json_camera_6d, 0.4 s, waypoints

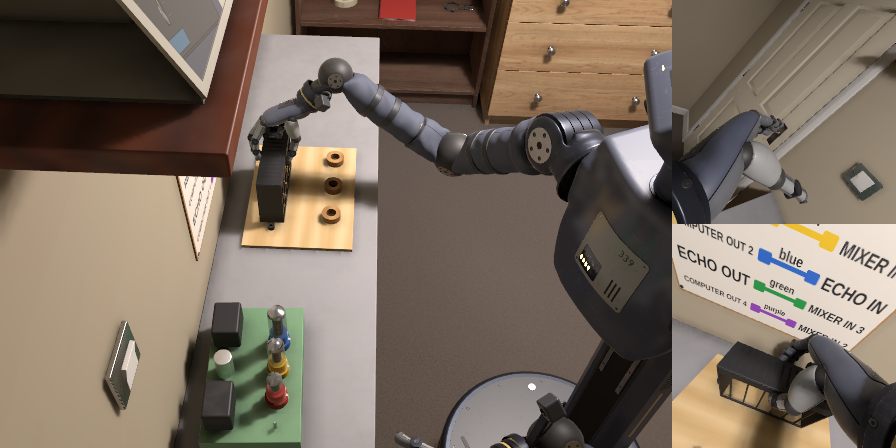R -136 -150 1503, -16 85 51, -99 -15 -6, 48, tips 15 15 124, 24 78 125, 6 78 125, -10 40 63, -21 39 57. L 75 315 843, -98 -14 15, 20 -64 74, 96, tips 15 12 123, 21 -106 124, 4 -106 125, -13 -107 122, -28 -104 102. Camera 1156, 0 -66 -75
{"right": {"position": [-0.136, -0.150, 1.503], "rotation": [-0.027, 0.508, -0.861, -0.987, -0.152, -0.059], "gripper": 0.048, "thumb": [0.015, 0.015, 0.124], "index": [0.024, 0.078, 0.125], "middle": [0.006, 0.078, 0.125], "ring": [-0.010, 0.040, 0.063], "little": [-0.021, 0.039, 0.057]}, "left": {"position": [0.075, 0.315, 0.843], "rotation": [0.010, -0.754, -0.657, 0.202, -0.642, 0.740], "gripper": 0.096, "thumb": [0.015, 0.012, 0.123], "index": [0.021, -0.106, 0.124], "middle": [0.004, -0.106, 0.125], "ring": [-0.013, -0.107, 0.122], "little": [-0.028, -0.104, 0.102]}}

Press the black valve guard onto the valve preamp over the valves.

{"right": {"position": [-0.136, -0.159, 1.477], "rotation": [-0.026, 0.508, -0.861, -0.986, -0.154, -0.062], "gripper": 0.033, "thumb": [0.020, 0.064, 0.105], "index": [0.021, 0.051, 0.118], "middle": [0.005, 0.053, 0.116], "ring": [-0.010, 0.040, 0.060], "little": [-0.021, 0.040, 0.054]}, "left": {"position": [0.075, 0.316, 0.843], "rotation": [0.010, -0.754, -0.657, 0.203, -0.642, 0.740], "gripper": 0.096, "thumb": [0.015, 0.012, 0.123], "index": [0.021, -0.106, 0.124], "middle": [0.004, -0.106, 0.125], "ring": [-0.013, -0.107, 0.122], "little": [-0.028, -0.104, 0.102]}}
